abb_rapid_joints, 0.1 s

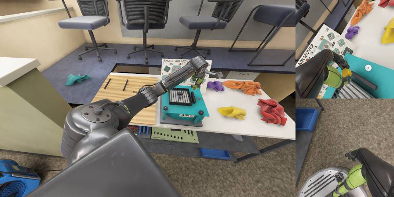R joints -31 14 0 63 85 -17 1, 141 -260 500, 16 70 -69, 54 -65 -53, 96, tips 15 -12 123, 21 106 124, 4 106 125, -13 107 122, -28 104 102. L joints 56 23 -28 74 23 -84 27, 656 256 987, 0 0 -100, -99 -17 0, 20, tips 15 -28 124, 24 -61 125, 7 -65 125, -10 -43 56, -22 -41 51. Torso joints 454. Base. Head 50 47. Camera 72 62 1424, 44 53 -73, 77 -64 0
T_ROB_R: MoveAbsJ [-31.0,14.1,0.0,63.2,84.8,-16.9,0.8], vmax, fine, tool0;
T_ROB_R: g_MoveTo 96.0;
T_ROB_R: Set_thumb [15.0,-12.1,123.0];
T_ROB_R: Set_index [21.1,105.7,124.2];
T_ROB_R: Set_middle [4.0,106.4,125.3];
T_ROB_R: Set_ring [-12.5,106.8,121.6];
T_ROB_R: Set_little [-28.1,104.4,102.2];
T_ROB_L: MoveAbsJ [55.9,23.1,-28.4,74.3,23.3,-84.5,26.8], vmax, fine, tool0;
T_ROB_L: g_MoveTo 20.0;
T_ROB_L: Set_thumb [14.5,-27.9,124.3];
T_ROB_L: Set_index [23.7,-60.6,125.4];
T_ROB_L: Set_middle [6.7,-65.2,125.2];
T_ROB_L: Set_ring [-9.9,-43.0,55.7];
T_ROB_L: Set_little [-21.7,-41.4,50.8];
Set_torso [454.5];
Set_base [0.0,0.0,0.0];
Set_head [50.3,46.6];

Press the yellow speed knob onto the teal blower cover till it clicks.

T_ROB_R: MoveAbsJ [-31.2,14.2,-0.1,63.6,84.3,-16.8,1.4], vmax, fine, tool0;
T_ROB_R: Set_thumb [14.9,-12.0,123.1];
T_ROB_R: Set_index [21.1,105.6,124.3];
T_ROB_R: Set_middle [3.9,106.3,125.3];
T_ROB_R: Set_ring [-12.6,106.7,121.6];
T_ROB_R: Set_little [-28.2,104.3,102.2];
T_ROB_L: MoveAbsJ [58.0,19.3,-32.0,70.1,23.7,-81.4,26.3], vmax, fine, tool0;
T_ROB_L: g_MoveTo 5.1;
T_ROB_L: Set_thumb [15.5,-38.7,122.1];
T_ROB_L: Set_index [22.9,-56.6,124.3];
T_ROB_L: Set_middle [6.4,-58.5,122.6];
T_ROB_L: Set_ring [-10.0,-43.2,55.5];
T_ROB_L: Set_little [-21.2,-41.0,51.1];
Set_torso [453.6];
Set_base [-0.1,-0.1,0.0];
